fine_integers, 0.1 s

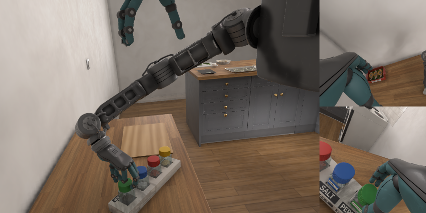R 513 -255 110, 1 1 -100, -63 77 0, 54, tips 15 13 125, 24 81 126, 6 81 125, -10 40 66. L 455 -59 573, 0 0 -100, -100 0 0, 96, tips 15 12 123, 21 -106 124, 4 -106 125, -13 -107 122. Base. Camera 639 349 591, -39 -85 -35, -90 43 -6
51281,-25482,11024,-10535,29471,109,5363,1465,1267,12459,2382,8136,12569,624,8125,12545,-997,4023,6588,45464,-5937,57332,-22217,22202,6,9600,1510,1200,12309,2107,-10573,12421,398,-10627,12528,-1253,-10685,12157,0,0,0

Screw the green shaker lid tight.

51363,-25478,10724,-17303,26221,38,5393,1455,1280,12460,2346,8146,12571,623,8110,12544,-995,4023,6598,45456,-5930,57327,-22221,22211,3,9600,1509,1200,12309,2107,-10573,12421,398,-10628,12528,-1253,-10685,12157,0,7,-1
